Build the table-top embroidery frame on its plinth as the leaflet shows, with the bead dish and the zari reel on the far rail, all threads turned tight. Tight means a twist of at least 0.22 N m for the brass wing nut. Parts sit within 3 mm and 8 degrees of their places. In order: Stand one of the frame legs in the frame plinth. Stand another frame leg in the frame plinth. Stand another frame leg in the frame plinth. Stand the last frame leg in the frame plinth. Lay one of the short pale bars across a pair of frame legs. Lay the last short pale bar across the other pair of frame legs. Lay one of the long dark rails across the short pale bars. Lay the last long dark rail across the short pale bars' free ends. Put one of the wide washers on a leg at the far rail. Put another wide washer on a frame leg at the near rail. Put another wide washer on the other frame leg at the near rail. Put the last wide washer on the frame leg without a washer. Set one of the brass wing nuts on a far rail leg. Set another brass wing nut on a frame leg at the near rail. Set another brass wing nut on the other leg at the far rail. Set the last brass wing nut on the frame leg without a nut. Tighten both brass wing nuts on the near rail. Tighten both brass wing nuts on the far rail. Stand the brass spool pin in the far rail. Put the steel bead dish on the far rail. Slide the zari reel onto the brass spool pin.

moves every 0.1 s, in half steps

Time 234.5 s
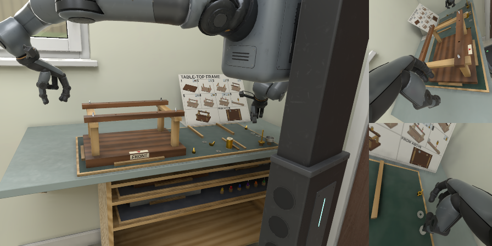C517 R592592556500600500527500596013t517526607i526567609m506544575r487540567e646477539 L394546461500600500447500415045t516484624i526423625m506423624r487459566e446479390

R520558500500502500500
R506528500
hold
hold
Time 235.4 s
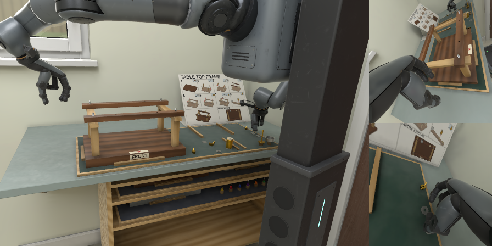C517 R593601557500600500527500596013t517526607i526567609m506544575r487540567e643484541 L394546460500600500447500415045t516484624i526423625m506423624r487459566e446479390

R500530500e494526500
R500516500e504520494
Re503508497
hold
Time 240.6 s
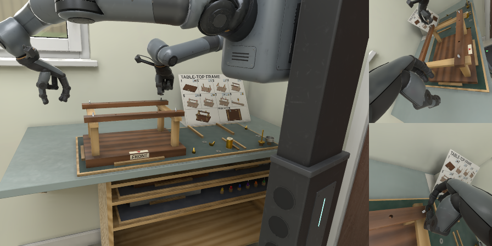C517 R478555531498600499527502596006t517529608i525559609m506544566r487542558e556489536 L394546460500600500447500415045t516484624i526423625m506423624r487459566e446479390

R501522502496500502500
R501524502
R501518502
R500512500
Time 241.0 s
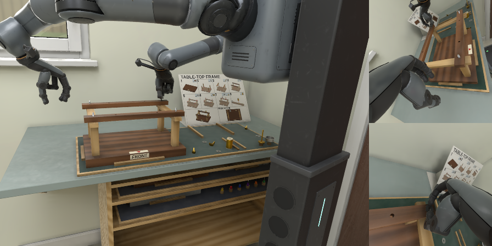C517 R478559531498600497527504596006t517529608i525559609m506544566r487542558e557491535 L394546461500600500447500415045t516484624i526423625m506423624r487459566e446479390

Rt502505498i500496499
hold
hold
R500506500
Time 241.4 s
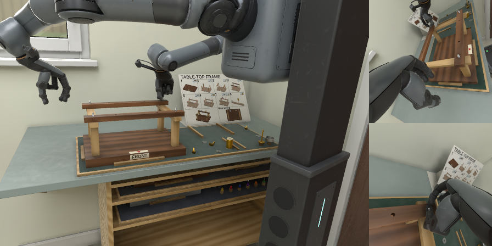C517 R478560531498600497527504596006t517529608i525560610m506544566r487542558e557491535 L394546460500600500447500415045t516484624i526423625m506423624r487459566e446479390

R500512500
R500510500
hold
hold
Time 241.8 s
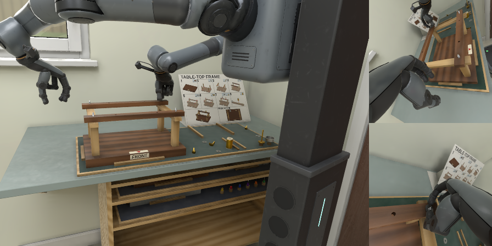C517 R477561531498600497527503596006t517529608i525560610m506544566r487542558e556492535 L394546460500600500447500415045t516484624i526423625m506423624r487459566e446479390

Rt500502499i500498499
Rt499500500i500499500
Rt500499500i500501500
Rt500498500i500502500
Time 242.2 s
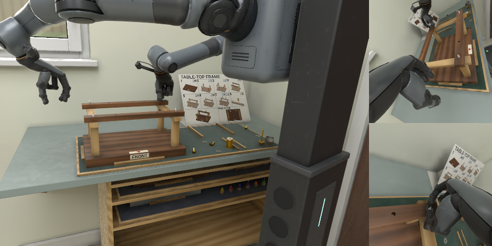C517 R477561531498600497527503596007t517529608i525559609m506544566r487542558e556492535 L394546460500600500447500415045t516484624i526423625m506423624r487459566e446479390

Rt500497500i500503500
Rt500497500i500504500
Rt501497500i501509500m500500504r500499503
Rt501499500i501509500m500500506r500499505
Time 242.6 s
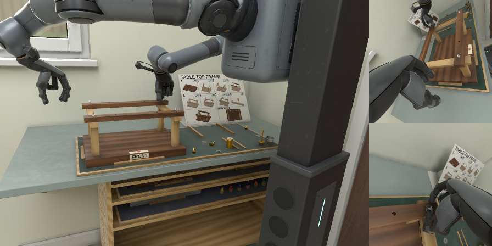C517 R477561531498600497527503596014t517525608i526566609m506544568r487541560e556492535 L394546460500600500447500415045t516484624i526423625m506423624r487459566e446479390

Ri500505500m500500506r500499506
Ri500502500m500500505r500499505
Ri500499500
Ri500498500m500500502r500500502
hold
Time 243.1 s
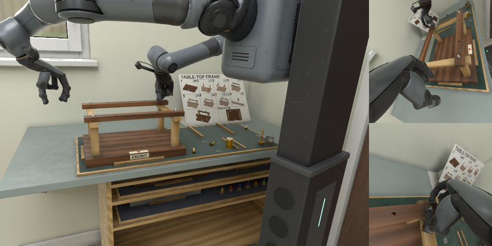C517 R477561531498600497527504596014t518525608i526568609m506544574r487540566e556492535 L394546460500600500447500415045t516484624i526423625m506423624r487459566e446479390

Rm500500501
hold
R502490499
R502470499t499500500
R500466500
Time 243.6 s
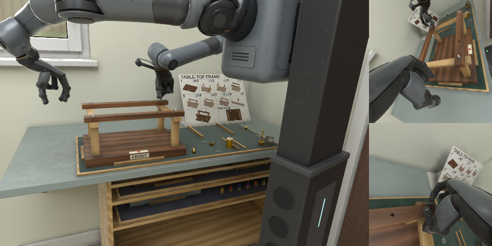C517 R477557531497600497527503596014t517525608i526568609m506544575r487540566e557491535 L394546460500600500447500415045t516484624i526423625m506423624r487459566e446479390

Re499484503
hold
hold
hold
R501498502 L500502500
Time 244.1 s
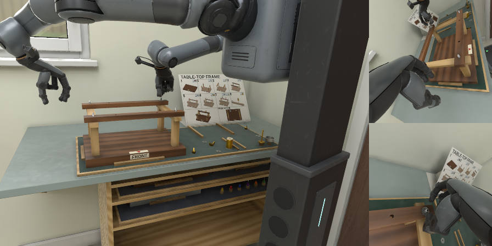C517 R477556531498600497527504596014t517525608i526568609m506544575r487540566e557489536 L394546460500600500447500415045t516484624i526423625m506423624r487459566e446479390

Re501504502 L502508499e500508500
Re502510504 L502518499e500518500
Re502516504 L500526500e500526500
Re502518504 L498530501e500532500
